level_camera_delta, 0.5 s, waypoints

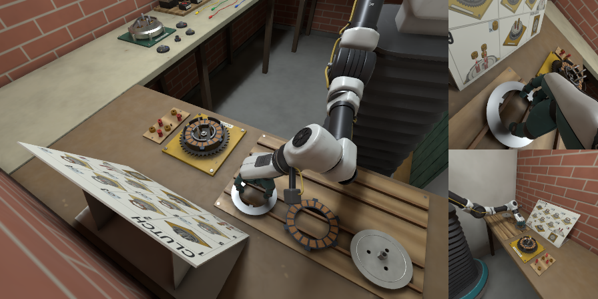R 47 534 307, 0 100 0, -94 0 35, 28, tips 16 14 126, 21 78 126, 6 35 76, -9 33 67, -20 32 66. Base. Camera 558, -4 76 65, 100 6 0

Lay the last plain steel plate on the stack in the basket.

R475424537500484500531t498478498i501519499r500500501l501500499 B500500500
